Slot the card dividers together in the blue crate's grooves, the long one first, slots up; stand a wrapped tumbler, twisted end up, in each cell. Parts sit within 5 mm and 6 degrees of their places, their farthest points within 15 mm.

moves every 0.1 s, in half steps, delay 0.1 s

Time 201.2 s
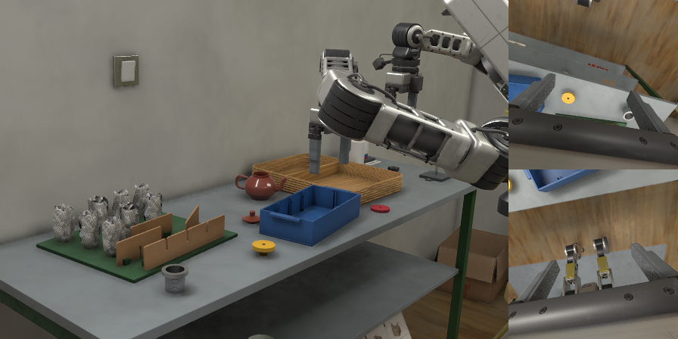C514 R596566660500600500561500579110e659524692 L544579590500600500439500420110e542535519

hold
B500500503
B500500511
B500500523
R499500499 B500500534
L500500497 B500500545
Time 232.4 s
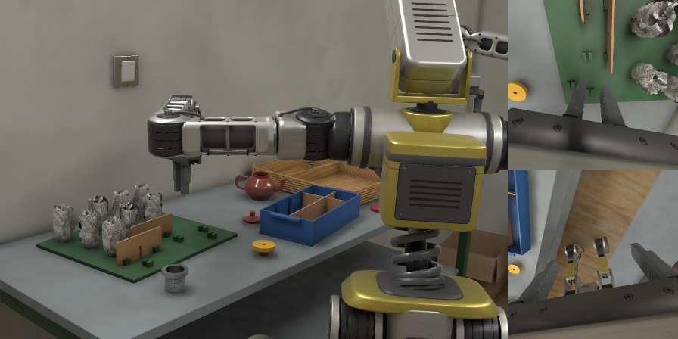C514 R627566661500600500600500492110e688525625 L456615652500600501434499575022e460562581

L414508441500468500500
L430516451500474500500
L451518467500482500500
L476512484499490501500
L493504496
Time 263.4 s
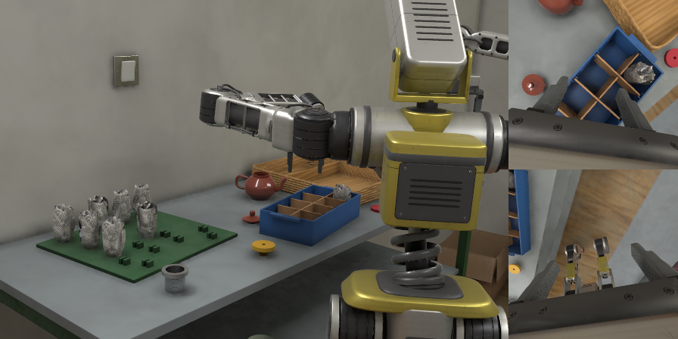C514 R627566661500600500600500492110e689524625 L538610702501590543600499500074e480556635

L396502451500472500500
L397502453499470501500
L396502454499470501500
L396502454500472500500
L396502451500472500500
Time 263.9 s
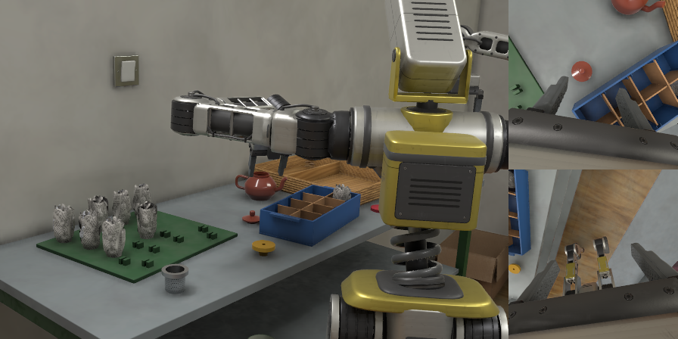C514 R627566661500600500600500492110e689524625 L510611689489590541596500527074e466558614

L396502451499470501500
L399502451499470501500
L397500453500470500500
L396500451500472500500
L396502451499472501500e499510431
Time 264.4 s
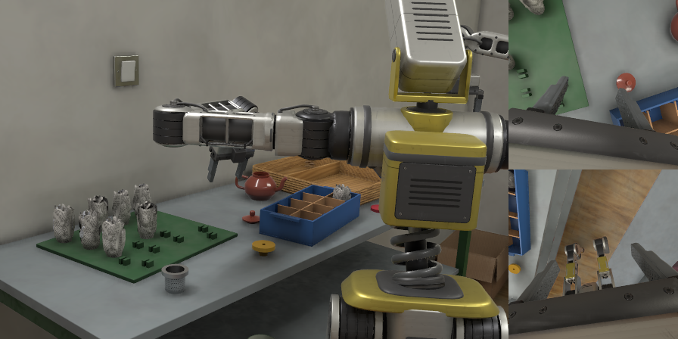C514 R627566661500600500600500492110e689524625 L482611676478590537586499552074e460560592

L397502450499470501500e503514438
L397502450500470500500e505512445
L396502451500472500500e505504448
L399506451500472500500e506504458
L403510453500472500500e506506466
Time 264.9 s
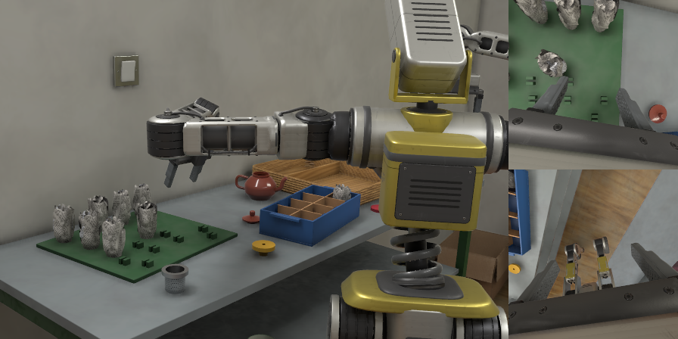C514 R627566660500600500600500492110e688524625 L453611663469591530569500573074e460562575

L421514463500478500500e504504476
L446518474499484501500e503504486
L473514487e501502493
hold
L500500500
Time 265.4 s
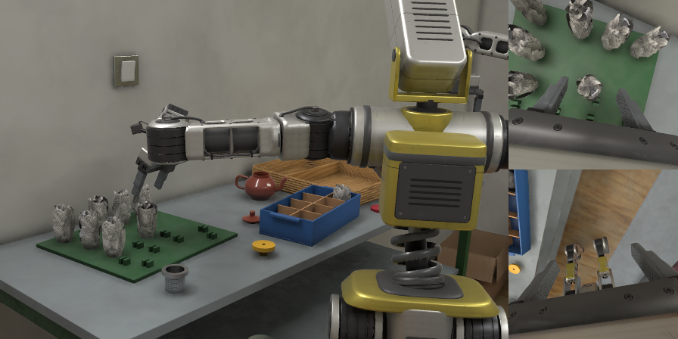C514 R627566661500600500600500492110e689524625 L435615654465591523555500584074e461563569

hold
L500502500
L500516500
L500532500500498500500
L500540500
L501540501
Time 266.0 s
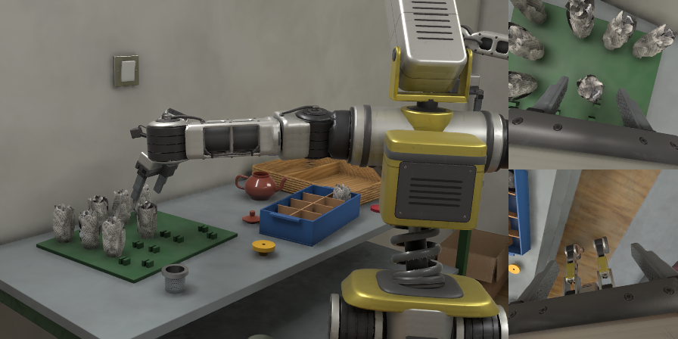C514 R627566661500600500600500492110e689524625 L435619654464591523554500584074e461563570

L501538499
L501534499
L500520500
hold
hold
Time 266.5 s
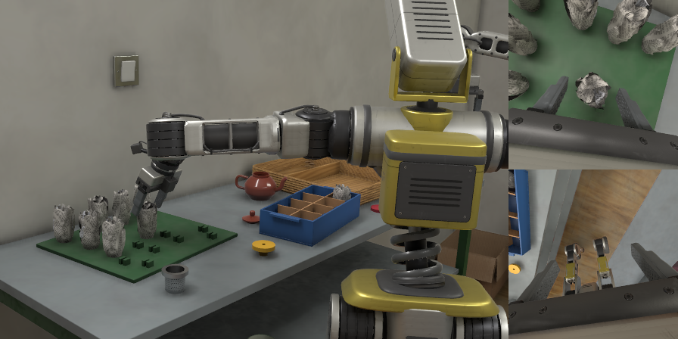C514 R627566661500600500600500492110e689524625 L435628654464591523554500584074e461562571

L500500500501500499474
hold
L500500500500500500500
hold
hold
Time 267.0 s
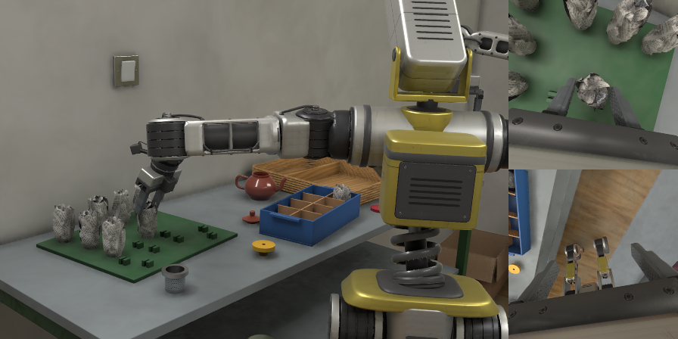C514 R627566661500600500600500492110e689524625 L435628654465591523554500584052e461562571

L500500500500500500494
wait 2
L500476500
L503450500
L515426510500504500500
L531416520500506500500e499506507
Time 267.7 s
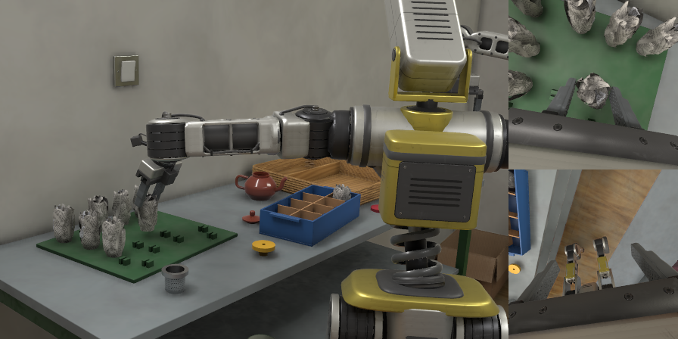C514 R627566661500600500600500492110e689524625 L436621654465591523554500584052e461562570

L555424536500512500500
L575444547500516500500
L587466554500518500500
L590482557500518500500
L593492557500520500500
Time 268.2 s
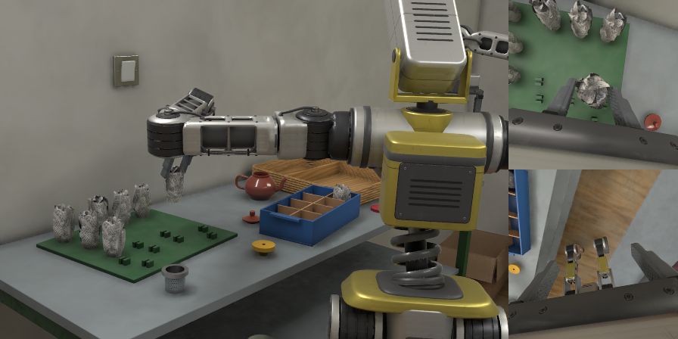C514 R627566661500600500600500492110e688524625 L454605665468591528565500576052e460562578

L593496557500520500500
L594498559500520500500
L593500557500520500500
L593500557500520500500
L593498557501520499500
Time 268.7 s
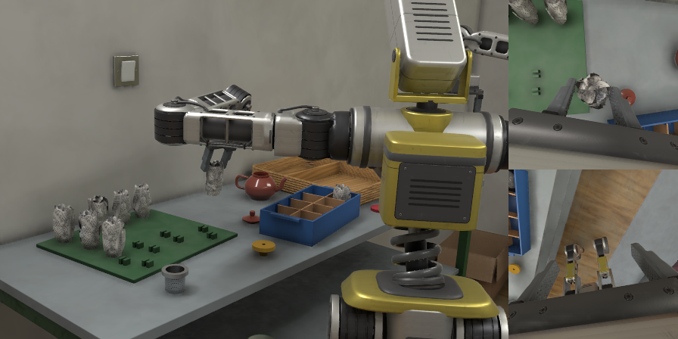C514 R627566661500600500600500492110e688524625 L479605681473591532578500563052e461559597

Re499500501 L594498559501520499500e523486578
L593500557500520500500
L593498557501520501500
L593500557500520500500
L593498557501520499500
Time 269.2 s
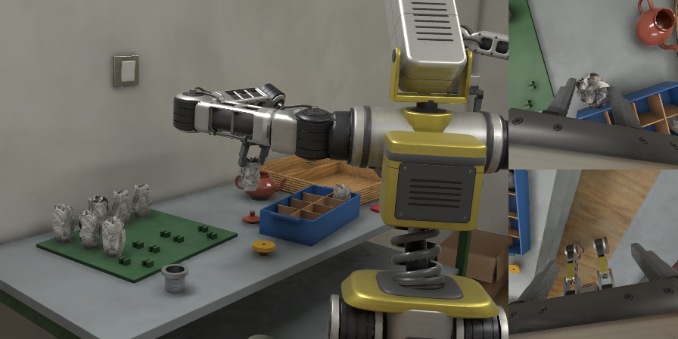C514 R627566661500600500600500492110e688524625 L504605696480591537588500547052e468556619

L593498557501520499500
L593498557500520500500e557488570
L594498556500520500500
L594498556503520500500
L594502556501520499500
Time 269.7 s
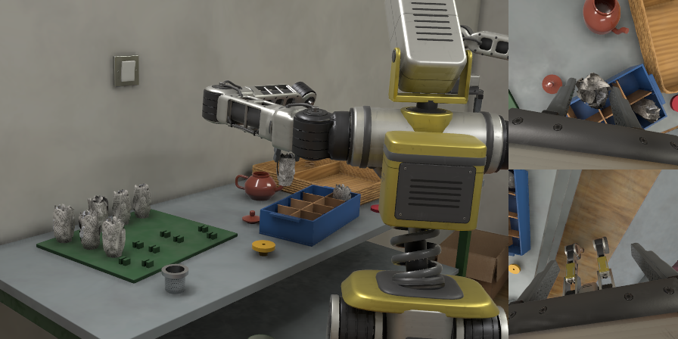C514 R627566661500600500600500492110e688524625 L530605712487591540595500530052e483554638

L593504557500520500500
L589508553500520500500
L570512543503516500500
L548516529503510500500
L523512514
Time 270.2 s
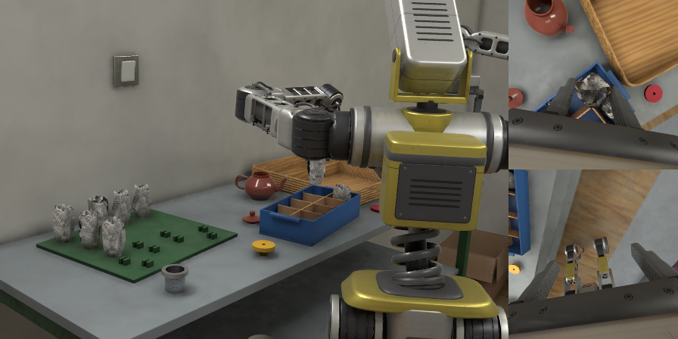C514 R627566661500600500600500492110e688524625 L552607725494591542599500514052e502556652

L506504503500502500500
hold
hold
hold
hold
L499520501
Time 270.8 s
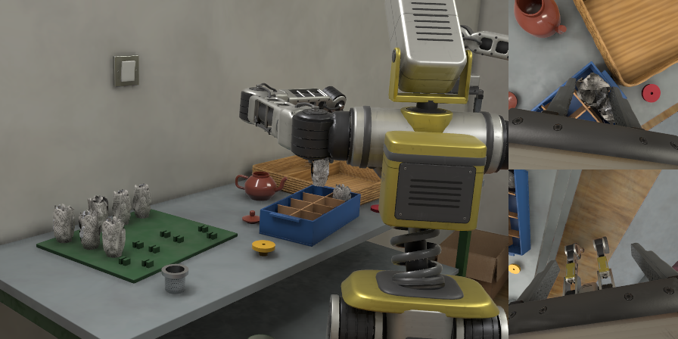C514 R627566661500600500600500492110e688524625 L554609726495591542599500512052e505557653

L499542501
L499560501
L500564500
L501560499
L501548499
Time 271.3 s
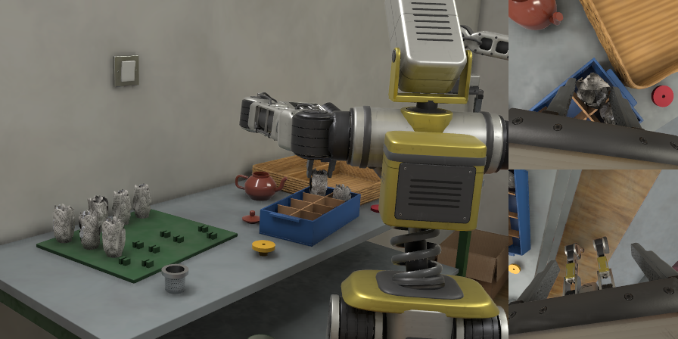C514 R627566661500600500600500492110e688524625 L554622726495591542599500513052e505562653

L500534500
L500526500
hold
hold
hold
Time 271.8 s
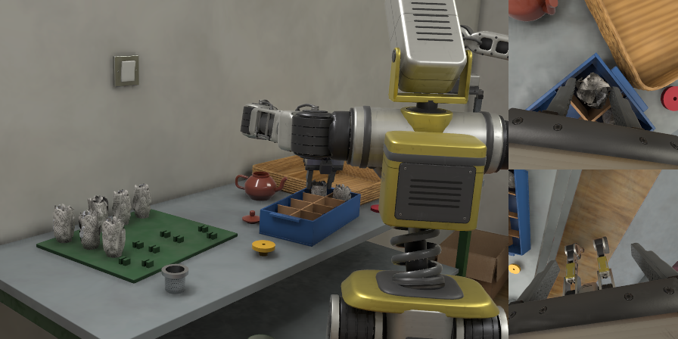C514 R627566661500600500600500492110e688524625 L554629726495590542599500513052e506566653

L500502500499500499511
hold
hold
hold
hold
hold
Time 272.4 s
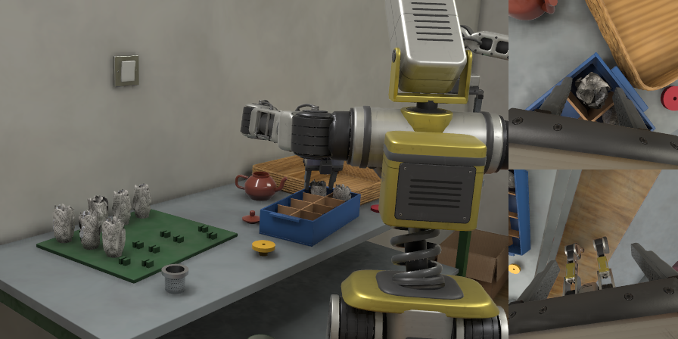C514 R627566661500600500600500492110e688524625 L554629726495591542599500512063e506567653

L500476500e499480501
L499448499
L484422496
L466416491500500500511
L434436484500498500500
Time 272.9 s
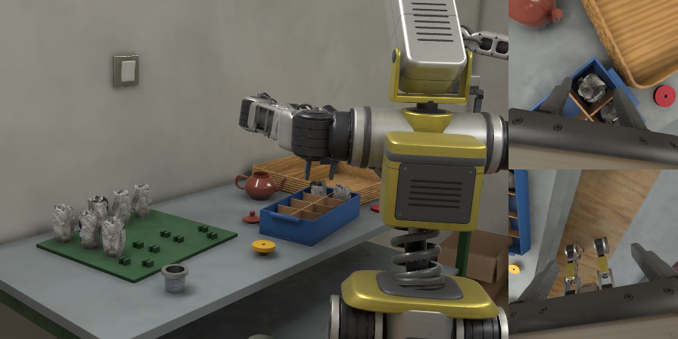C514 R627566661500600500600500492110e688524625 L553619726495591542599500512063e504561653

L407468477
L391490472499498501500
L391498472
L391500472500498500500
L391502472
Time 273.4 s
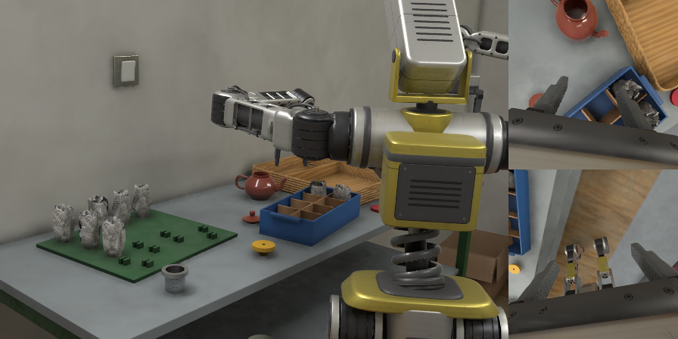C514 R627566661500600500600500492110e688524625 L529610720494591542599500514074e486558641

L390504471500498500500
L391504472500496500500e451498436
L391502472
L391500472
L391500472499498501500
